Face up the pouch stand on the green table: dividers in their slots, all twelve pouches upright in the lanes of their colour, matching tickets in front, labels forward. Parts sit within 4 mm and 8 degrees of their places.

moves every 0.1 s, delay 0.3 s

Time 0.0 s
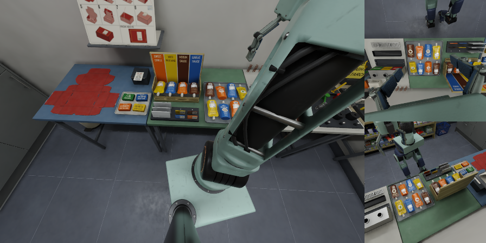C560 R580567358500600499402500479138e535497282

hold
B500502499
B499506496
B499511491
B498516487
B498522483
B497526480
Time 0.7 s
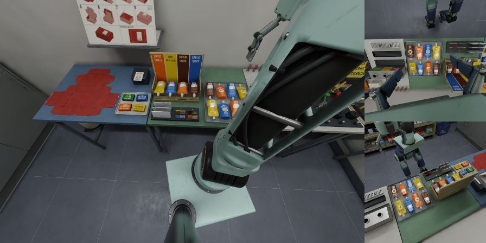C560 R580568358500600499402499479138e536497283

B497530477
B497533474
B497534473
B497536472
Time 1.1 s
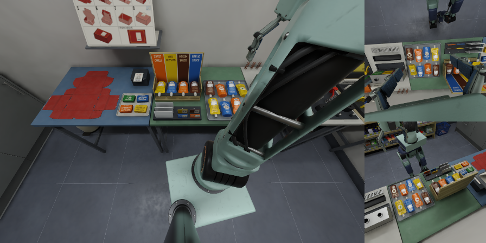C560 R580568358500600499402499479138e537497283

B497535473
B497534474
B497532475
B497530477
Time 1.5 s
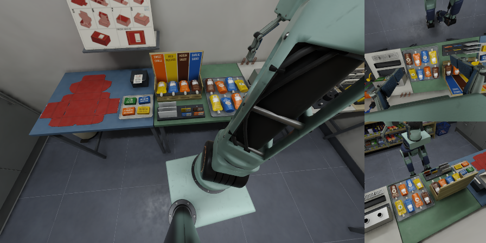C560 R580567358500600500402499479138e537497283

B498526479
B498522483
B498517486
B498512490
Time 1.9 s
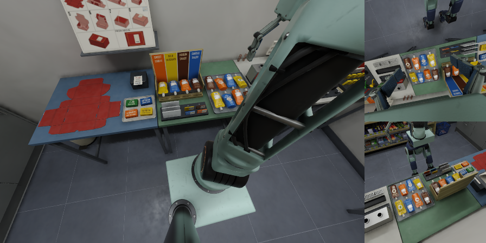C560 R580567358500600500402500479138e537497283

B499507495
hold
hold
hold
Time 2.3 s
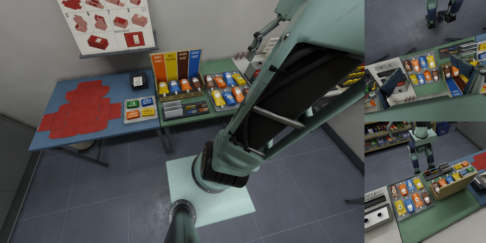C560 R580567358500600500402500479138e536497283

hold
hold
R500498500
R500492500e500492500
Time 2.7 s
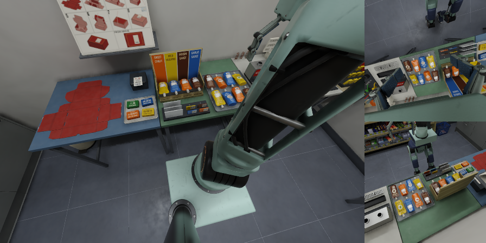C560 R580567358500600499402500479138e535497282

R500484500e500483500
R500477500e500478500
R500476500e500479500
R500477500e500480500
R500482500e500480500
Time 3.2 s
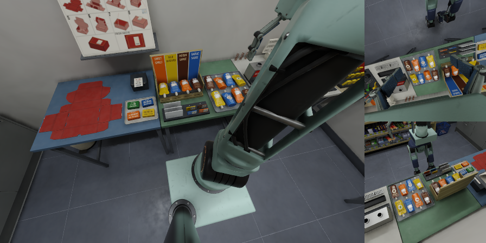C560 R580567358500600499402500479138e535497282

R500490500e500484500
hold
hold
hold
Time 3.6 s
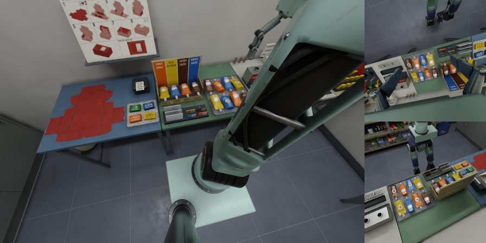C560 R580566358500600500402500479138e535497282

hold
R499501500500499500495
R492507502500496500500
R482516504500492500482
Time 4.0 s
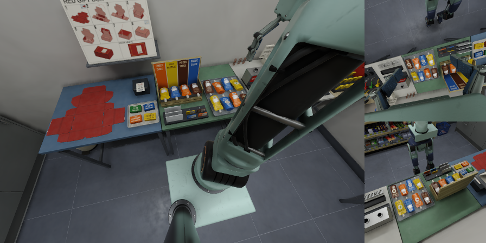C560 R580568358500600499402500479138e535497282

R469529506500485500500
R458540508500480500480
R451545510500477500500
R451544510500477500479
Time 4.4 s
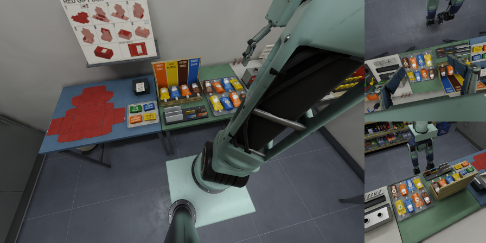C560 R574573359500600499405500470121e535497282

R452544509501477500500
R452544509501477501479
R450546509500477501500
R451546510500477500479
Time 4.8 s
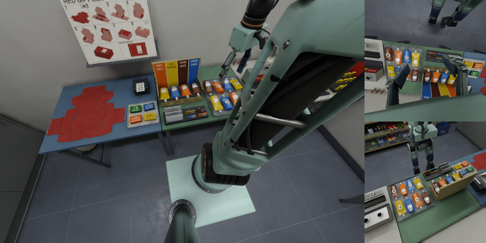C560 R553592363501600499421500439096e532497282

R451546510501477500500
R452544509501477501479
R451545509501477501500
R451545510500477501479
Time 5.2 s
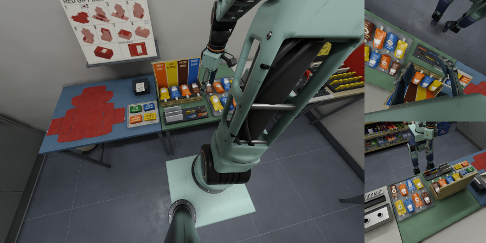C560 R532613367501600499447500415069e530498290

R451545510500477501500
R452545510501477501480
R452544510501477501500
R454542509501478501488
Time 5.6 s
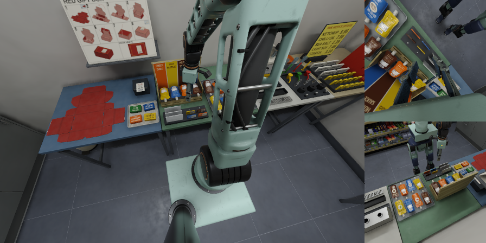C560 R510633371501600499480499402042e524503305

R466531508501484500500
R479519505501490500500
R489510503501495501500
R496504502501498501500
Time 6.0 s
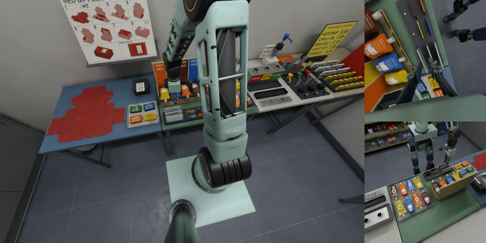C560 R490652374500600499514499401022e515514321

R499501501
hold
R500500500
hold
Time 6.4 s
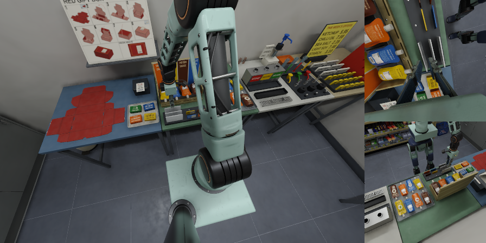C560 R486656375500600500521500402022e512518326

R500501500
R500504501
R501510502
R501518503
R501523504
R500522503
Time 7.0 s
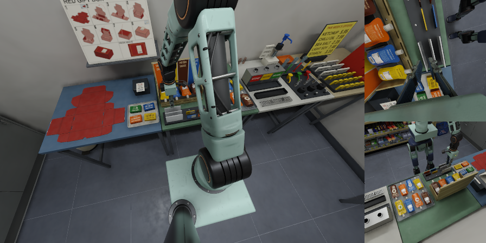C560 R485657375500600500521500402022e512518326

R500517501500500500500
R500511500
R500506500500500500478
R500502500
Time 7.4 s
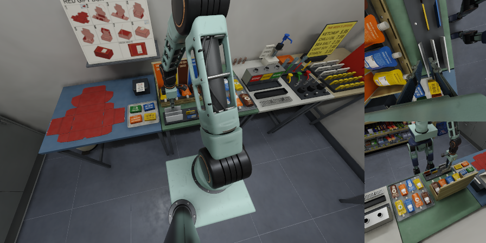C560 R486665377500600500521500402022e510524331

hold
hold
hold
hold
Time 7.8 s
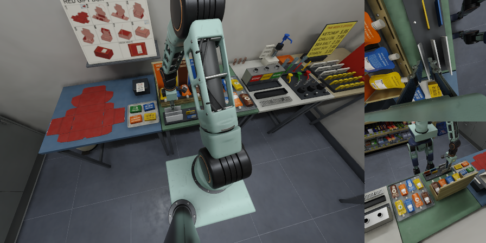C560 R486669377500600499521499402014e509526333

hold
R500497500
R500493500
R500485500
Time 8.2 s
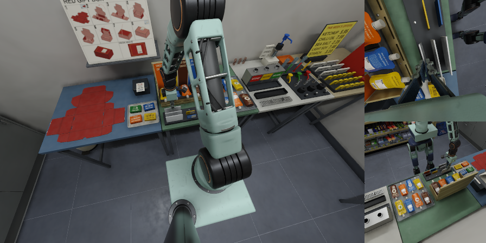C560 R486669377500600500521500402002e509526333

R500477501500501500500
R499470506500506500500
R498468512500513500500
R496469522499522500500
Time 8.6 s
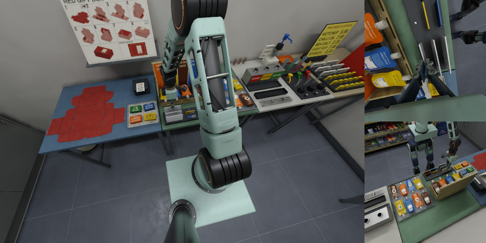C560 R486665377500600500521500402002e510524332

R494474531499531500500
R492481535500536500500
R493486535501538500500
R493491534501540500500
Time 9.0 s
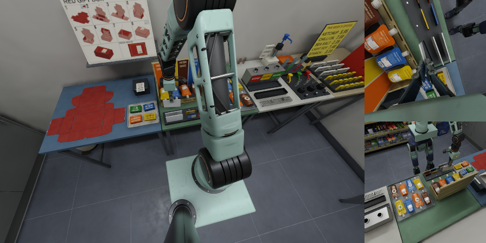C560 R485652382500600500501500400002e511519327

R493496534500542500500
R493500533500542500500
R494501533501541500500
R494504532501536500500
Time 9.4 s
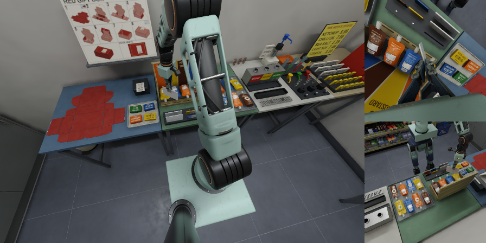C560 R482645398500600499445499416002e505524331

R494509530501530500500
R495517524501518500500
R496523517501508500500
R499525509
